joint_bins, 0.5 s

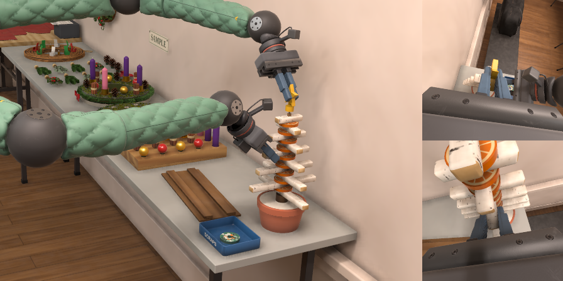R joints 80 15 -86 69 -117 45 -156, 1050 126 950, 57 43 -71, 60 -80 0, 20. L joints 99 33 -100 66 -61 46 -29, 1086 153 1109, 43 -56 -71, -80 -60 0, 10. Torso joints 667. Camera 1139 -1582 1628, -14 93 -35, 99 16 4

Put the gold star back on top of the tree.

128 128 128 127 128 128 127 0 126 128 127 127 129 126 126 0 129
